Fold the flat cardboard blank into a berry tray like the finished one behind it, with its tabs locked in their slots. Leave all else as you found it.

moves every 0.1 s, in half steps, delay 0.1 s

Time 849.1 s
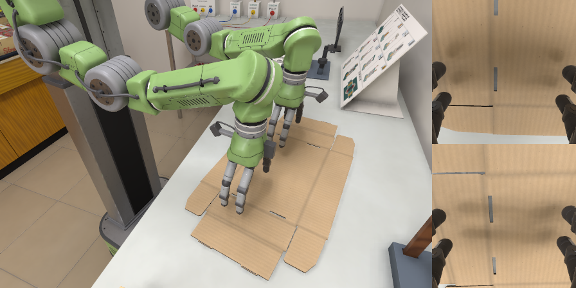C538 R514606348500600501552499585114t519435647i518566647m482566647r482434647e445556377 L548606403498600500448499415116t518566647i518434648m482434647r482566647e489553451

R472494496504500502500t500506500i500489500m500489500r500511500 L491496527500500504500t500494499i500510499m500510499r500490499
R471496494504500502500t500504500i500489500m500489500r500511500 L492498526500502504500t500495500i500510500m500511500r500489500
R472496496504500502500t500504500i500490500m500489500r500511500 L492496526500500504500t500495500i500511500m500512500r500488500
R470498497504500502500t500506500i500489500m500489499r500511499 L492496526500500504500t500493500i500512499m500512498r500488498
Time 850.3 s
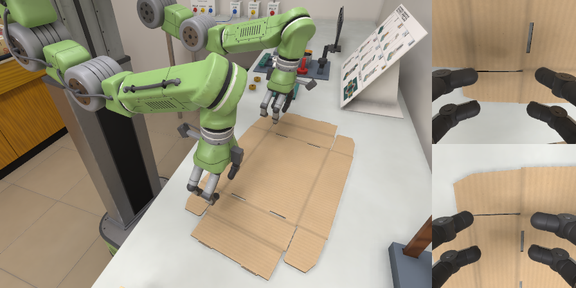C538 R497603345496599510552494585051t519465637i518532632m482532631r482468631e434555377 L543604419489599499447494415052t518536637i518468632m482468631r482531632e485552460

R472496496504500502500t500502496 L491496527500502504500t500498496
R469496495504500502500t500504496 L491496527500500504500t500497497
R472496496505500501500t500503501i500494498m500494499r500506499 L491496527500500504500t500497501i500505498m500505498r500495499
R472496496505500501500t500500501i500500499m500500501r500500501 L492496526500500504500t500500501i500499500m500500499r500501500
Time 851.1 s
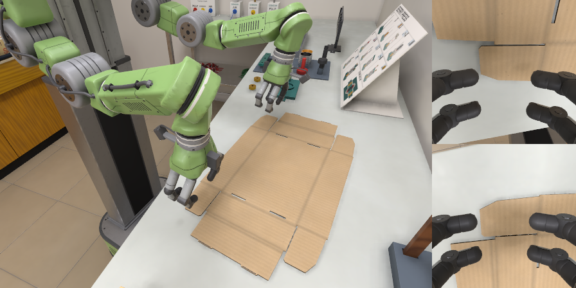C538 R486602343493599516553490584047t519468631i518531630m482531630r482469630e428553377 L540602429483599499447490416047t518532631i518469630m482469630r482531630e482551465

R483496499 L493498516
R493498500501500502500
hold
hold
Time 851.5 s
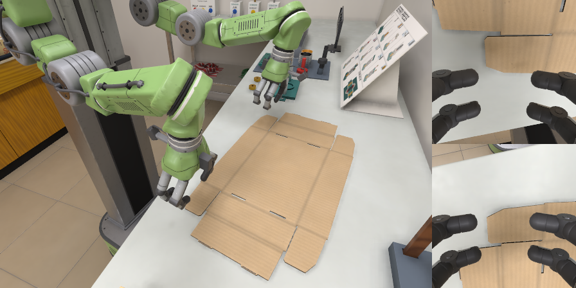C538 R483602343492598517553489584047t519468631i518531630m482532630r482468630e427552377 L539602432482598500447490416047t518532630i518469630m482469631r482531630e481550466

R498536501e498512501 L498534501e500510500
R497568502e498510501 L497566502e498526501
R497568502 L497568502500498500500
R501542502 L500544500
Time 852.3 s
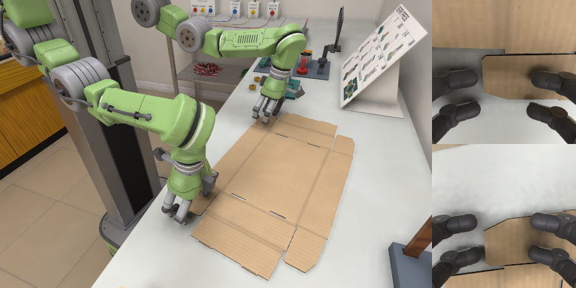C538 R483615343492598517553490584047t519468631i518531630m482532630r482469629e426556378 L539615432482598500447490415047t518532630i518469629m482469631r482531630e481555466

R507504515r500500502 L490506487i500499502
R507502515 L490504487i500499503
L490502492
R501500509r500502502 L492502495
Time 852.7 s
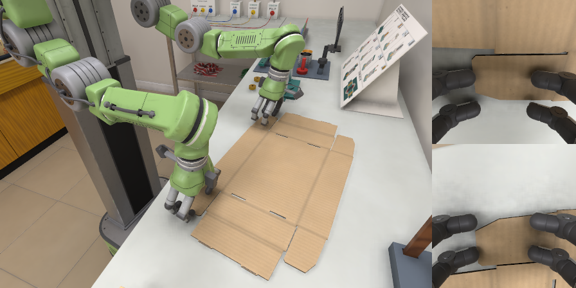C538 R485615345492598516553490584047t519468631i518531630m482532630r482466630e426556379 L538615430483599500448491415050t518532630i518466630m482469631r482531630e480556465

R500494507r500504501 L493498497i500503502
R499488505 L495490499i500504502
R498482504r500506500 L495482499i500506501
R499474503r500507499 L495474499i500507500
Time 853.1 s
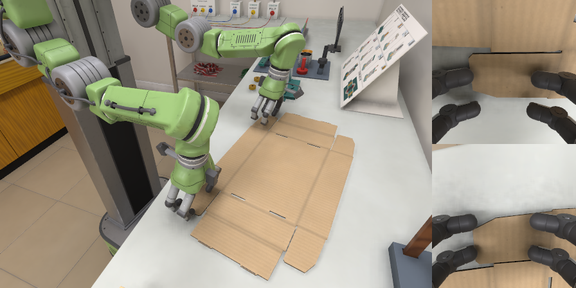C538 R485614345492598517553490584047t519468631i518531630m482532630r482464632e426556379 L537614429482598500448490415052t518532630i518464632m482469631r482531630e480555465

R501464509r500508499 L492466495i500508499
R504458514r500508498 L490458492i500508498
R509452523r500509497e508490502 L485452483i500509497e499466494
R516450530r500510497e507500500 L479448473i500510497e499462491
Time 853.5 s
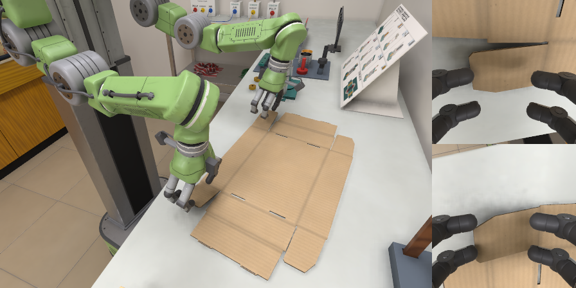C538 R485607347492598517553490584047t519468631i518531630m482532630r482464633e426553379 L536607428482598500448490415052t518532630i518464633m482469631r482531630e480552465

R523452538r500511497e510504501 L475452463i500512496e498468489
R525462545r500511497 L469462458i500513496
R530478552r500511497 L464480449i500513496
R533498557r500510499 L461498444i500512498
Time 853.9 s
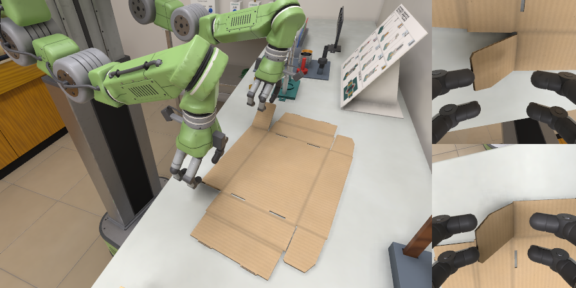C538 R490596354493599516553491584047t519468631i518531630m482532630r482468629e429552380 L532597421483599500448491415049t518532630i518467629m482469631r482531630e479546463

R536520560 L461520440i500510501
R535536558r500501505 L462538441i500503505
R532550548r500493509 L469552449i500495509
R528546539r500493505 L477546458i500492506
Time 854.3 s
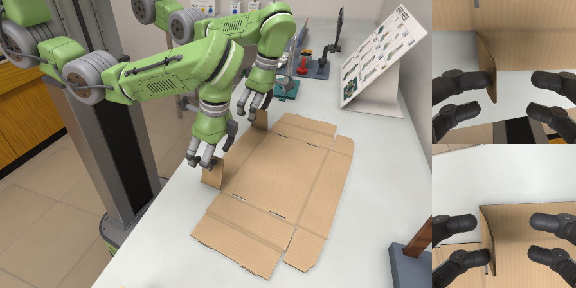C538 R496600365492598516553491584047t519468631i518531630m482532630r482477628e432555383 L524600410482598500448491415038t518532630i518478627m482469631r482531630e478548460

R516542530r500493503 L481540472i500492504
R506538525r500494502 L482538485i500492503
R502534518r500495501 L488534491i500494501
R502528511r500496501 L491530494i500495500
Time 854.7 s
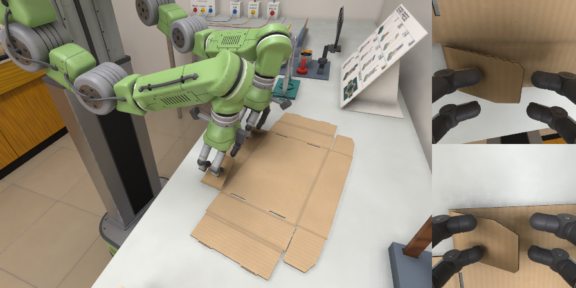C538 R500609371492598517553490584047t519468631i518531630m482532630r482470632e434561384 L521609404481598500447490416046t518532630i518470632m482469631r482531630e477553458

R503520505r500497500 L497520495
R502506499 L500506500
R489480481 L511480519
R474452462 L522454540
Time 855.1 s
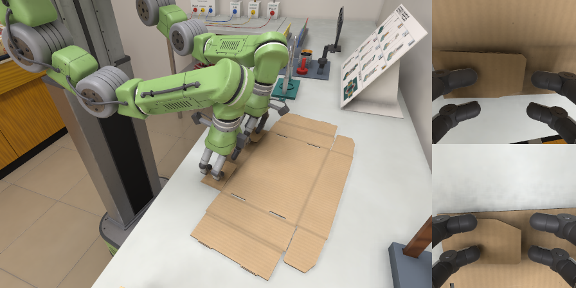C538 R501612371492598517553490584047t519468631i518531630m482532630r482467632e434564384 L521612404481598500447490416049t518532630i518467631m482469631r482531630e477555457

R465434451r500500499 L530432552
R464428449r500501499 L529426555i500501499
R472424461r500502499 L523424542i500502499
R488428470499500498500 L522428524499500498500
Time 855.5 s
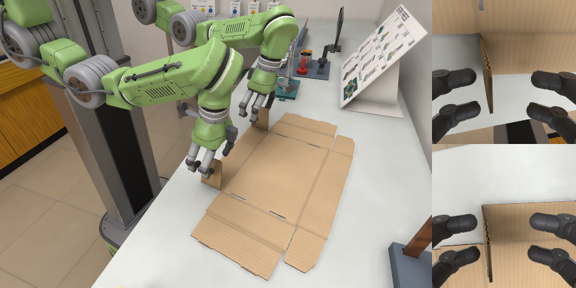C538 R494599361493598517553489584047t519468631i518531630m482532630r482467631e431556382 L527599414482598499448489416049t518532630i518467631m482469631r482531630e478549461

R524452455491500489500e512444488 L551452499493500488500
R557482432484502477500e521480480 L586482480485498476500e518498491
R577500418481504469500 L608500469482496471500
R577504415481506469500 L610504465481494469500
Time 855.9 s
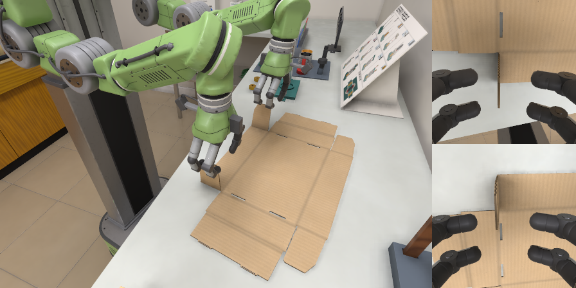C538 R501591350503599510552490585047t519468631i518531630m482532630r482468631e433546379 L540591413492599492447489416048t518532630i518468631m482469631r482531630e481544460

R575504416481508472500 L610504468485492472500
R571510417484510477500 L606510470487490475500
R571520417485512479500 L604518471488490477500
R571528417485512479500 L605528473486488478500
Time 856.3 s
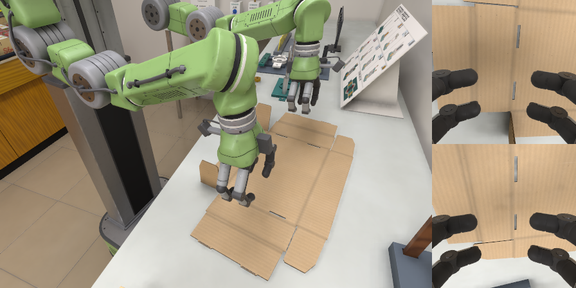C538 R517593332520598499555490583047t519468631i518531630m482532630r482468631e440551373 L563593406510598483450490414048t518532630i518468631m482469631r482531630e491547457

R572538418485512479500 L605538473486488478500
R572544418485512479500 L605544473488488477500
R569552418485512479500 L604552474488488477500
R562552425486510481500 L595552475489490478500
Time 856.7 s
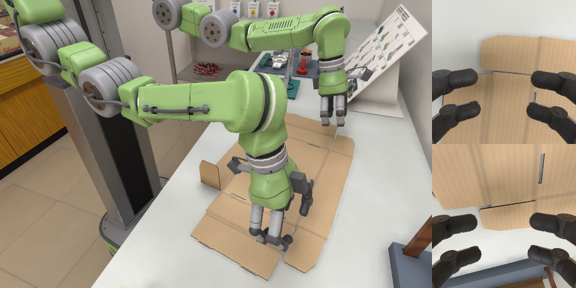C538 R533601315531594487561490579047t519468631i518531630m482532630r482468631e448552366 L586601400525594477456490411048t518532630i518468631m482469631r482531630e501548453

R537534454492506486500 L559534485491492485500
R513512483 L520510495495496491500
R498498501498502497500 L498498501
hold
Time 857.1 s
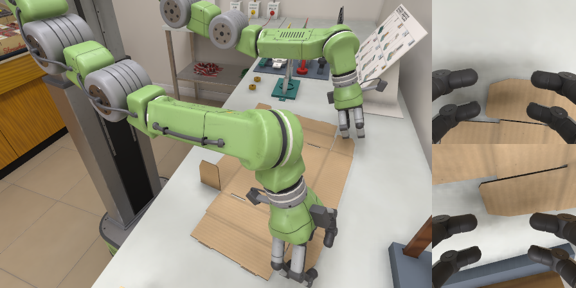C538 R540608306537591482563489577047t519468631i518531630m482532630r482468631e452552361 L597607397533591474459489410048t518532630i518468631m482469631r482531630e507548450

hold
R499512498 L499512498
R500524496 L500524496
R499532498 L498530497
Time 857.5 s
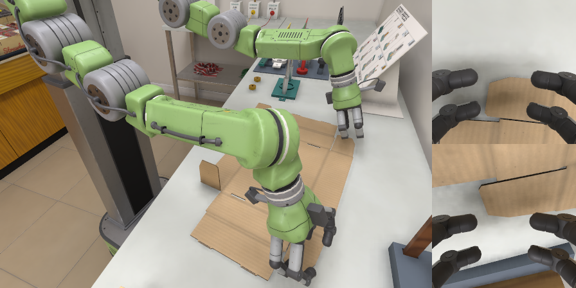C538 R539609306538591481563490577047t519468631i518531630m482532630r482468631e452552361 L596609397534591474459490410048t518532630i518468631m482469631r482531630e507548450

R498528501 L497528499
R498520504 L496522500
R499512505 L496514500
R501508509e504496500 L491510496e501512495
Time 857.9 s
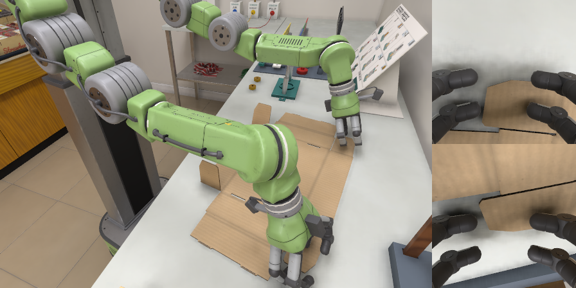C538 R540614306538591481563490577047t519468631i518531630m482532630r482468631e452553361 L597613396534590474459490410048t518532630i518468631m482469630r482531630e507550450

R506508513500500500500 L489508490
R507506515 L487508487m500499502
R507506515 L490508487
R505504511t500501501 L490506492m500500503
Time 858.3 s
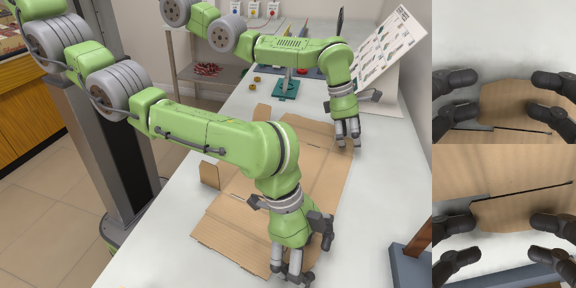C538 R541614307537591481563490577048t518467630i518531630m482532630r482468631e453553362 L595614394534590474458490410048t518532630i518468631m482467629r482531630e507551449

R504502510 L492504495
R501496506t500505500 L493498497
R501490506 L496492498m500505502
R501480506t500507499 L497484499m500506501
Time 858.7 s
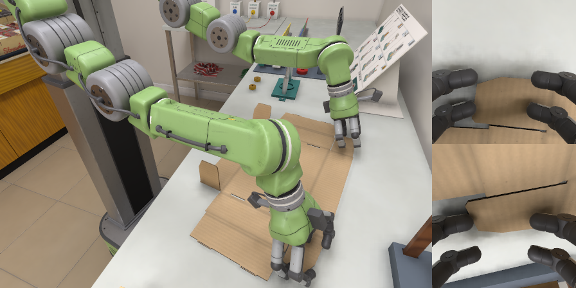C538 R541613308537591481563490577050t518465632i518531630m482532630r482468631e453553362 L595613394534591475458490410048t518532630i518468631m482464632r482531630e507551449

R500472507 L495476499m500508499
R502464511t500507498 L492464495m500510498
R504456514 L489456490m500511497
R510450524 L484450482m500512496
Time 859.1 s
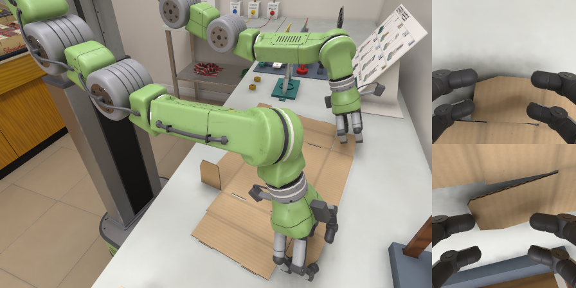C538 R542608309538591481563490577049t518466632i518531630m482532630r482468631e452552363 L595608393534590474458490410048t518532630i518468631m482462634r482531630e506550449

R517450532t500507497 L478450471m500513495
R522454540 L473454463m500514495
R526462547t500507497 L468462456m500515495
R530480552t500505499 L464480449m500513496
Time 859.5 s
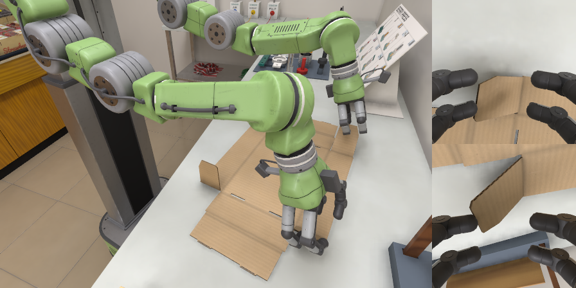C538 R545597314538591480563490577045t518470629i518531630m482532630r482468631e454549365 L591597388534590474458490410048t518532630i518468631m482468630r482531630e505548447

R533496557 L461498444
R533516557t500501502 L460520442m500505501
R533522555t500499502 L466522444m500501502
R529532551t500498502 L466532453m500498502
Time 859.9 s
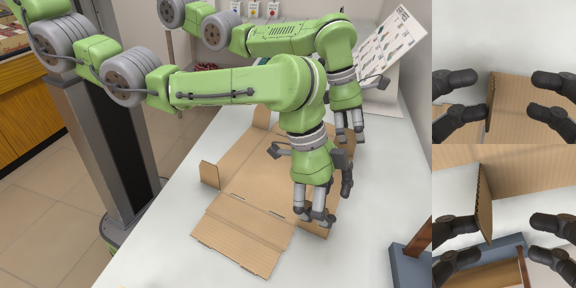C538 R552598325537591481563490577042t518473629i518531630m482532630r482468631e458548369 L584598377534591474459490410048t518532630i518468631m482477627r482531630e503547442

R522538543t500498501 L471538464m500496502
R514542531t500498501 L479542473m500495502
R508542521t500498501 L485542483m500495502
R507536515t500497501 L491536489m500495502
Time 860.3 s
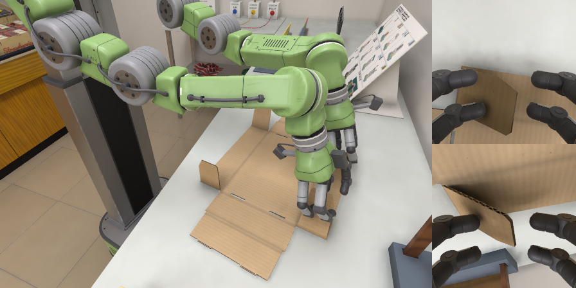C538 R557606333537591481563490577045t518471631i518531630m482532630r482468631e460550372 L579606369534591474459490409048t518532630i518468631m482473630r482531630e501548438

R504530510 L493528493m500495501
R501518506 L495518496
R497504499t500498501 L497506502m500497500
R485478483 L508478521m500497501
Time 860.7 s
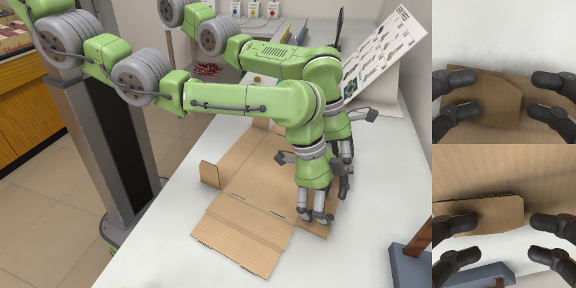C538 R558611334537591481563490577047t518468631i518531630m482532630r482468631e461551373 L578611368534591474459490410048t518532630i518468631m482469630r482531630e500549437

R474452465 L522454540
R467434450 L532432553
R466426448t500501499 L531426554m500501500
R473422460 L523422542
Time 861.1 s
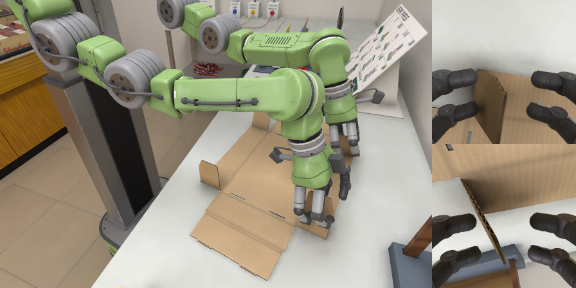C538 R553602327538591481563490577048t518467632i518532631m482532630r482468631e459550371 L583602376534590474459489410048t518532630i518468631m482467631r482531630e501549440

R475426475501500502500 L511428533501502502500
R443456483506494510500 L491456557506506510500
R403488484512490516500t500500499 L474488591509510518500
R385512484514488519500 L463512609511512522500
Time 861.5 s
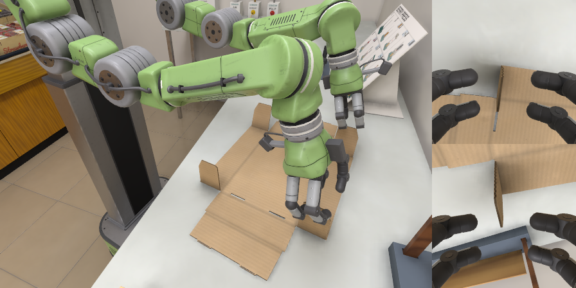C538 R544590321535593485561490578047t518468631i518532631m482532630r482468631e456547367 L584590386529592475456490411048t518532630i518468631m482468631r482531630e503546444

R386522483513488518500 L465522611511512519500
R392540481512490516500 L469538606510510517500
R396556479509490515500 L474556603510510517500
R399574477510490517500 L478574598510510517500
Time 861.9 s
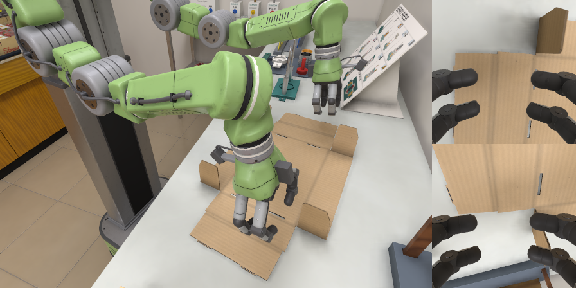C538 R521596318525597495556489582047t518468630i518532631m482532630r482468631e445551365 L577596408516597479451489414048t518532630i518468631m482468631r482531630e500549455

R411578477509490515500 L482578589509508515500
R444554485 L488554557506506510500
R476520496 L494520525
hold
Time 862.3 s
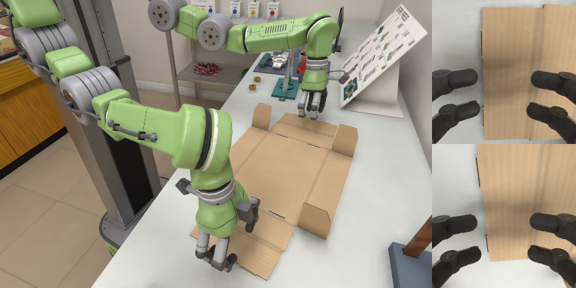C538 R506609314518598501553489584047t518468630i518532631m482532630r482468631e437556364 L574609423506598483447489416048t518532630i518468631m482468631r482531630e498553462

R499498503501500502500
hold
hold
R497510502 L498510501
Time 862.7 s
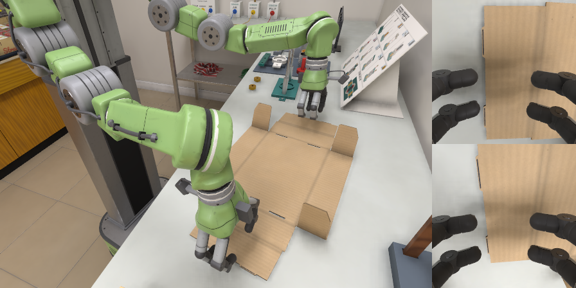C538 R506609314517599502553489584047t518468630i518532631m482532630r482468631e438556364 L574609423506598484447489416048t518532630i518468631m482468631r482531630e498553462

R496522505 L497522502
R496528505 L497530502
R498526504 L498528501
R499522503 L497522499
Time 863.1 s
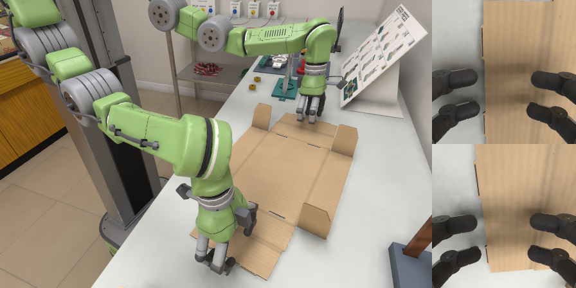C538 R505613315517599502553489584047t518468630i518532631m482532630r482468631e437557365 L574613423506599484447489416048t518532630i518468631m482468631r482531630e498554462

R499516503 L497514499
R501506506 L492510495
R505504511t500500501 L490508492
R506504513 L489506490
